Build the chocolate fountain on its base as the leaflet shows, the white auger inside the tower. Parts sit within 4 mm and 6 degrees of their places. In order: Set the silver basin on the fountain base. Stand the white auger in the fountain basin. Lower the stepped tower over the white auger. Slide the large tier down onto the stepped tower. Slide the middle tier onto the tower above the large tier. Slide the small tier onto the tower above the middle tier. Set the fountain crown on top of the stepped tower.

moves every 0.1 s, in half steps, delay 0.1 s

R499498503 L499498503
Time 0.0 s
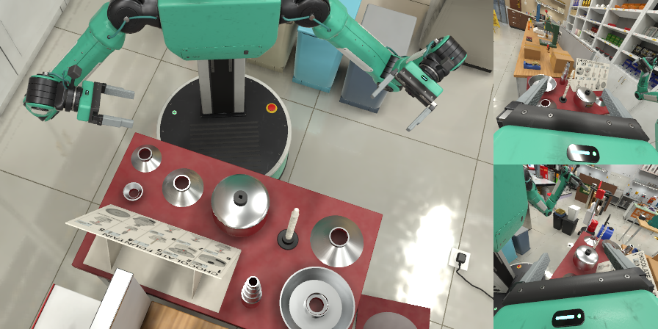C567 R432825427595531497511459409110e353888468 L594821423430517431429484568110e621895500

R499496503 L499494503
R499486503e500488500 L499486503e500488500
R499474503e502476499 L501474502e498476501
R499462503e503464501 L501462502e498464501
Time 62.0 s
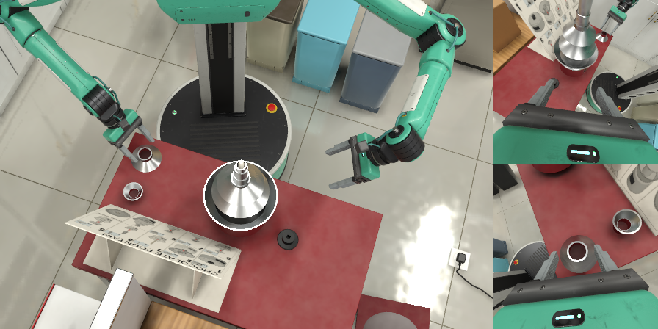C567 R427911435550579464441501419072e336833515 L558848395428570497496500600085e634822482

R509514495
hold
R501500502
R501498502500500500460
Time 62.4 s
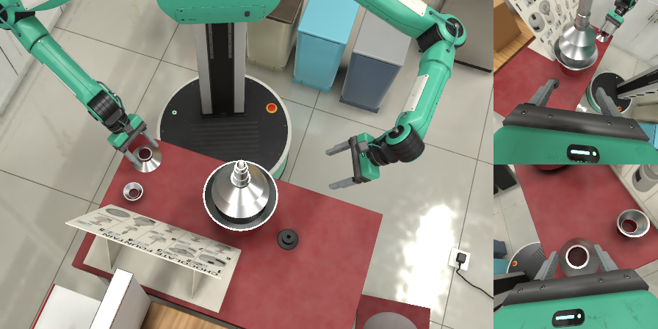C567 R429913433550579464441501419072e339838514 L558848395428570497496500600085e634822482

hold
hold
hold
hold
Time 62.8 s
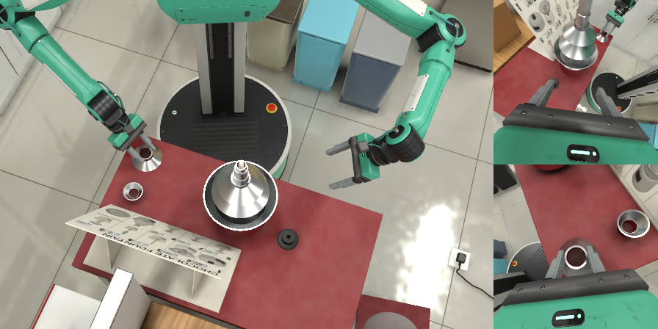C567 R429913433550579464441501419043e339838514 L558848395428570497496500600085e634822482

hold
R500476500
R505452496
R518426483
R532412470
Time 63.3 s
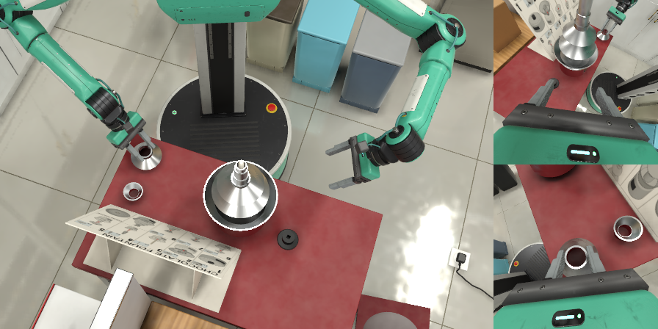C567 R431905432550579464441501419043e338836513 L558848395428570497496500600085e634822482

R541402459
R546404455
R546406455
R544404455e527528430
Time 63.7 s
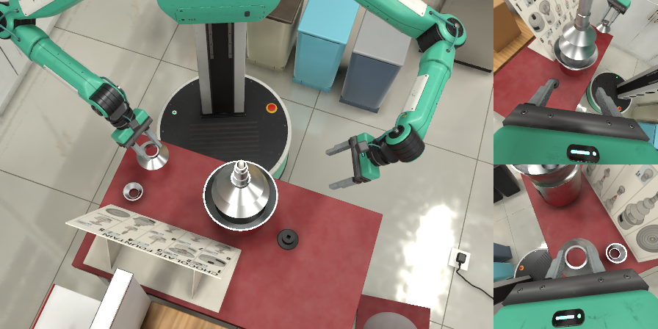C567 R440885423550579465441501419043e341842503 L558848395428570497496500600085e634822482

R541402459
R541402459
R541402460
R541402460
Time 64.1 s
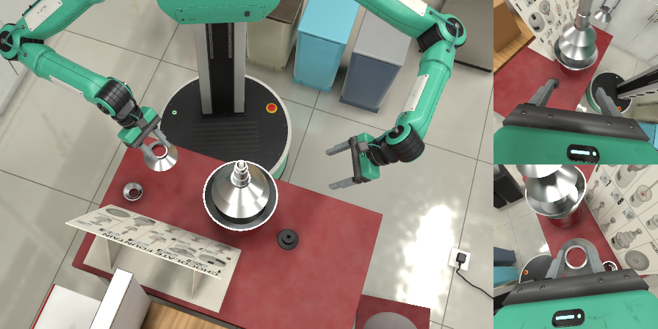C567 R447867415550579465441501419043e346845491 L558848395428570497496500600085e634822482

R542400462500498500500
R543400466
R546402467
R548402469
